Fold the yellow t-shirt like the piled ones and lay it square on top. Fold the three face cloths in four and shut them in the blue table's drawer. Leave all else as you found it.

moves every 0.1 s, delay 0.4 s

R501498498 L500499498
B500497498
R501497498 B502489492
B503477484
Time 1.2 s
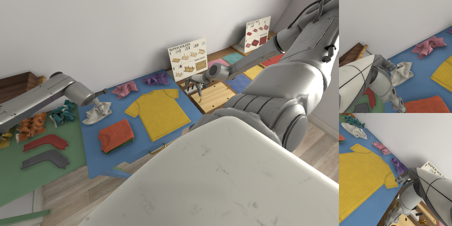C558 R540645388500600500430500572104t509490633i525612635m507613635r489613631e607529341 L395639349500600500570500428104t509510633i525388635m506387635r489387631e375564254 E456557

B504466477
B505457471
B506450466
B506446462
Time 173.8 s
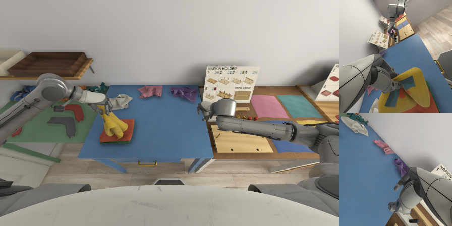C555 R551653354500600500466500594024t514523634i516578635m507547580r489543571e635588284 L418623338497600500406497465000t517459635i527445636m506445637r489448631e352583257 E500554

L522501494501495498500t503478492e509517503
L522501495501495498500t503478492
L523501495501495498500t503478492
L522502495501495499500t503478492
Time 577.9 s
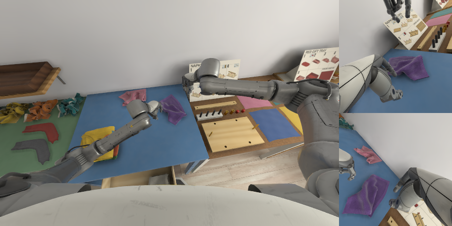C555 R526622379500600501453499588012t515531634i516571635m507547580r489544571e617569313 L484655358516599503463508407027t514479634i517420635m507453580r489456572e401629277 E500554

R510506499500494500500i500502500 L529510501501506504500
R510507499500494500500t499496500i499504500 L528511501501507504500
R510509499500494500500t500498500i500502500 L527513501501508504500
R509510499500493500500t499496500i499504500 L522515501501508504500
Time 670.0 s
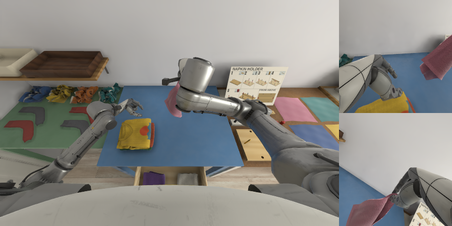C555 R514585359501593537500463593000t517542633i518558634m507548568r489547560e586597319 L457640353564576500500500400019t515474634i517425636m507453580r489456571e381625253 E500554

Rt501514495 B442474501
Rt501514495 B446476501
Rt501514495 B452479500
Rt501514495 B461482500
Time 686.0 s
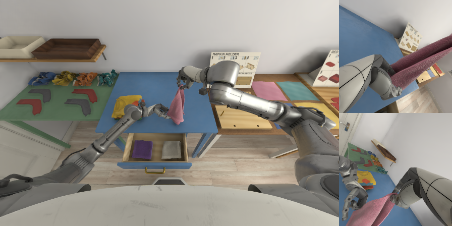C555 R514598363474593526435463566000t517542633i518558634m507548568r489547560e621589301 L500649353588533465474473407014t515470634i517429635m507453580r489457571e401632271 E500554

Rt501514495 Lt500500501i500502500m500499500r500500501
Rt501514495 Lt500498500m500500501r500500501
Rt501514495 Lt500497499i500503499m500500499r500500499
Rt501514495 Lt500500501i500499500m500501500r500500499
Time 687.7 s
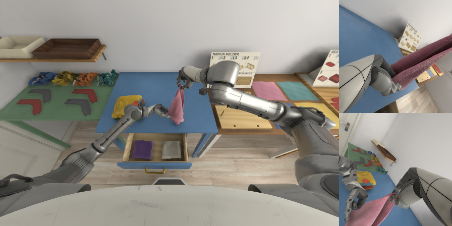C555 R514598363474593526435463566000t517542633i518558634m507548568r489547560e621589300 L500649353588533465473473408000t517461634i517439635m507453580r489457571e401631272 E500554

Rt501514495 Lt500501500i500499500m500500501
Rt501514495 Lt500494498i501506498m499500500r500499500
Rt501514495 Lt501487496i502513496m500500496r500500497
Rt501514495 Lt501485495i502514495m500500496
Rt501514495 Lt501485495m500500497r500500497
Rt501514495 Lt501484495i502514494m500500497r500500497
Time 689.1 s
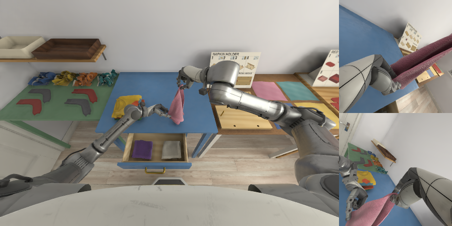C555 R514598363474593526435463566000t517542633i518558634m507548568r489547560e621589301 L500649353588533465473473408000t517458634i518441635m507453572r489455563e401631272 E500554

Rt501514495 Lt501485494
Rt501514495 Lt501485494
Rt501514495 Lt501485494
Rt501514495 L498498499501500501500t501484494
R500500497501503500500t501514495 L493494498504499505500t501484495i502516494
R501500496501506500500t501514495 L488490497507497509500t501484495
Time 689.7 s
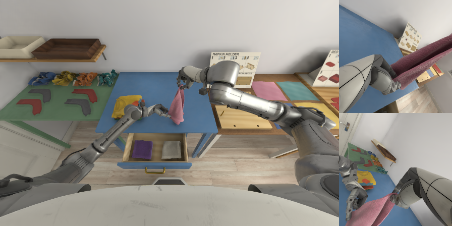C555 R514598363474593526435463566000t517542633i518558634m507548568r489547560e621589301 L500649353588533465473473408000t517458634i519441635m507451568r489453560e401631272 E500554

R502500495501507500500t501514495 L486489496509497510500t501484494
R502500495502507500500t501514495 L486488496509497510500t501484494i502517493
R501500495502506500500t501514495 L485487498509497511500t501483494
R501501496501506500500t501514495 L485488498509497511500t502483494
R502502496501507500500t501514495 L485488497509497510500t501483494
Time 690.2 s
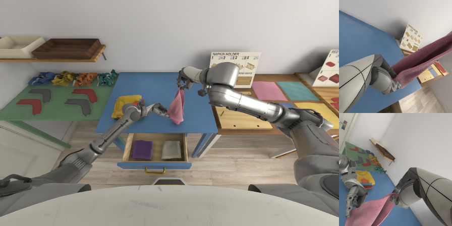C555 R514598362475593528438462569000t517542633i518558634m507548568r489547560e620591300 L497648353586540468477476406000t517458634i518441635m507452568r489453560e399631270 E500554

R502502496502507501500t501514495 L485487497509497510500t501483494
R501501495502507501500t501514495 L484486497509498511500t501484494
R502502495501506500500t501514495 L484485498509498511500t501484494
R502503496501506500500t501514495 L485484498509497510500t501484494
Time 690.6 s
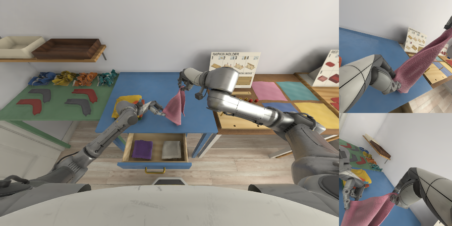C555 R515598361477592532445461573000t517542633i518558634m507548568r489547560e618595299 L491644353579557479484486402000t517458634i518441635m507452567r489453560e395630267 E500554

R502503496501507500500t501514495 L486484498509497510500t501484494
R502503495502507500500t501514495e493509498 L487484498508497511500t501484494
R501504495502507500500t501514495e494509498 L487483499508497511500t501484494
R501504496501507501500t501514495 L488483499509497511500t501484494
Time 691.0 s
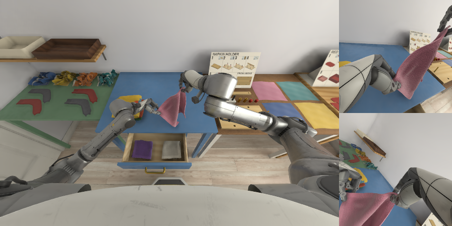C555 R516599360480591536453459578000t517542633i518558634m507548568r489547560e616600298 L483639352570571491489497401000t517458634i518441635m507452567r489453560e392629265 E500554

R502504496501507501500t501514495 L489482499509497511500t501484494
R502504496501506500500t501514495 L491482499509497510500t501484494
R502505495502506500500t501514495 L492482499509497510500t501484494
R502505496502507500500t501514495 L493483499509497511500t501484494
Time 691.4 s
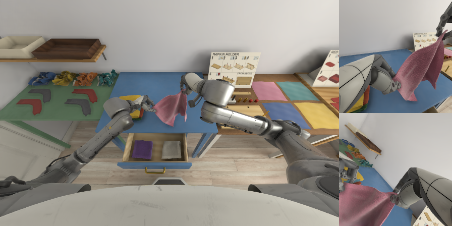C555 R517601358483590540461457581000t517542633i518558634m507548568r489547560e613605296 L477632353558581503494508401000t517458634i517441635m507452567r489453560e391628265 E500554

R502506496501507501500t501514495 L494483499509497511500t501484494
R502506496501507501500t501514495 L496484499508498511500t501484494
R502507495501507500500t501514495 L497485499508497511500t501484494
R501506496502506500500t501514495 L498485498509497511500t501484494
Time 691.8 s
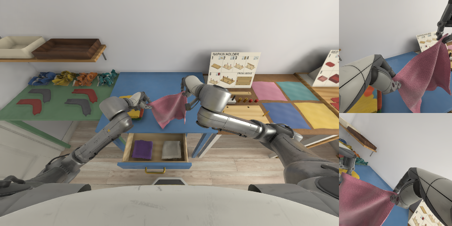C555 R518603357486589543469455584000t517542633i518558634m507548568r489547560e610609295 L472625353545588517496521402000t517458634i517441635m507452567r489453560e390627266 E500554

R502507496502507500500t501514495 L499487498509497510500t501484494
R502508496501507500500t501514495 L500488499509497510500t501484494
R502508496501507500500t501514495 L500489499509497511500t501484494
R501507496501506501500t501514495 L501490498509497511500t501484494e504497511
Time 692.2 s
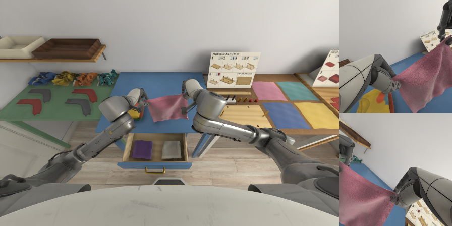C555 R519606356490588546478453586000t517542633i518558634m507548568r489547560e606614293 L469619354529591530496532405000t517458634i517441635m507452567r489453560e391627271 E500554

R501507496501506501500t501514495 L502492498508498509500t501484494e504497510
R501504497t501514495 L501495499504499505500t501484494
Rt501514495 Lt501484494
Rt501514495 Lt501484494
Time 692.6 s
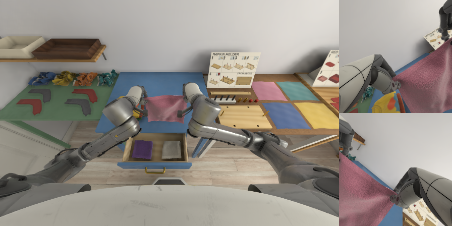C555 R520610355494587548487451586000t517542633i518558634m507548568r489547560e602619290 L468614354513589543494544410000t517458634i517441635m507452567r489453560e394627274 E500554

Rt501514495 Lt501484494
Rt501514495 Lt501484494
Rt501514495 Lt501484494
R500498499t501514495 Lt501484494
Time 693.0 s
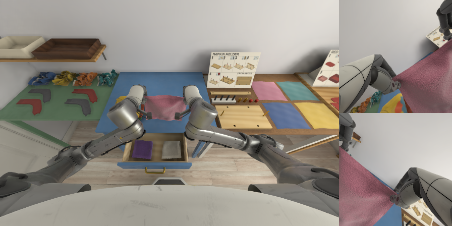C555 R520612354496587549492451587000t517542633i518558634m507548568r489547560e600621289 L468611354505587550492550414000t517457634i517441635m507452567r489453560e395626277 E500554

Rt501514495 Lt501484494
Rt501514495 Lt501484494
Rt501514495 Lt501484494
Rt501514495 Lt501484494
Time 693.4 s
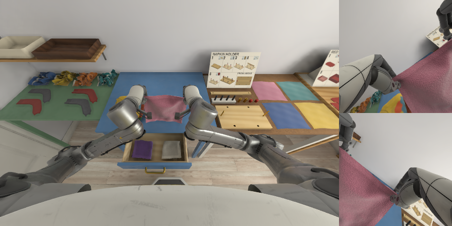C555 R520611354496587549492451587000t517542633i518558634m507548568r489547560e600621289 L468611354505587549492550414000t517457634i517441635m507452567r489453560e395626277 E500554

Rt501514495 Lt501484494
Rt501514495 Lt501484494 B498500500
Rt501514495 Lt501484494 B489500500
Rt501514495 Lt501484494 B474500500
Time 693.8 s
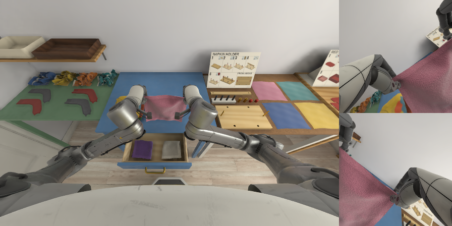C555 R520611354496587549492451587000t517542633i518558634m507548568r489547560e600621289 L468611354505587549492550414000t517457634i517441635m507452567r489453560e395626277 E500554

Rt501514495 Lt501484494 B459500501
Rt501514495 Lt501484494 B450500501
R500497494t501514495 Lt501484494 B449500501
Rt501514495 Lt501484494 B455500501
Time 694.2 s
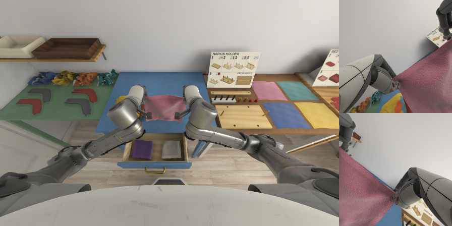C555 R520612354496587549492451587000t517542633i518558634m507548568r489547560e600621287 L468612354505587549492549413000t517457634i517441635m507452567r489453560e395626275 E500554

Rt501514495 Lt501484494 B468499501
Rt501514495 Lt501484494 B485499500
R501502504500500500500t501514495 Lt501484494
Rt501514495 Lt501484494
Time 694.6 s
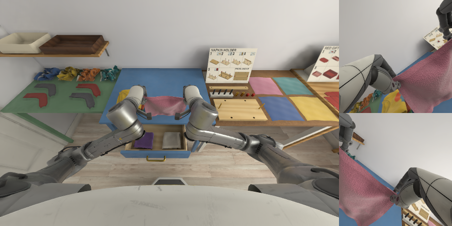C555 R520611354496587550492450586000t517542633i518558634m507548568r489547560e600621290 L468611354505587550492550414000t517457634i517441635m507452567r489453560e395626277 E500554

Rt501514495 Lt501484494
R500497496t501514495 Lt501484494
Rt501514495 Lt501484494
R500498497t501514495 Lt501484494
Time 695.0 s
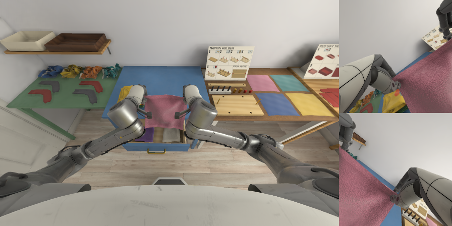C554 R520611355496587550492450586000t517542633i518558634m507548568r489547560e600621290 L468611355505587550492550414000t517457634i517441635m507452567r489453560e395626278 E500554

Rt501514495 Lt501484494
Rt501514495 Lt501484494
Rt501514495 Lt501484494
Rt501514495 Lt501484494
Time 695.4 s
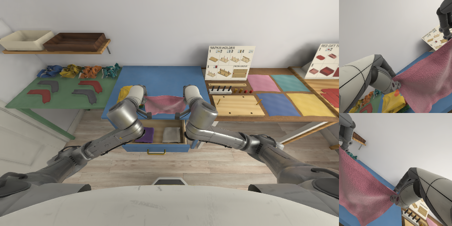C555 R521611354496587550492450586000t517542633i518558634m507548568r489547560e601621289 L468611354505587550492550414000t517457634i517441635m507452567r489453560e395626277 E500554

Rt501514495 Lt501484494
Rt501514495 Lt501484494
Rt501514495 Lt501484494
Rt501514495 Lt501484494
